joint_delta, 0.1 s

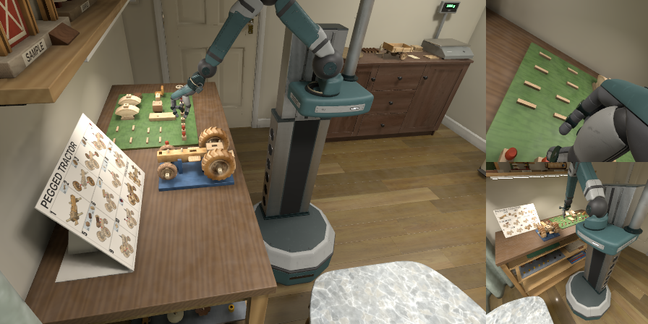R joints 104 40 109 -6 8, -64 -568 952, 8 -3 -100, -35 -94 0, 9, tips 15 29 124, 15 64 126, 7 43 74. Torso joints 719. Base. Camera 1112 -549 1560, -78 18 -59, 19 98 4

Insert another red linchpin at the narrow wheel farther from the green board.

R517533497471504500t500500500i500499500m500501501 B500500500
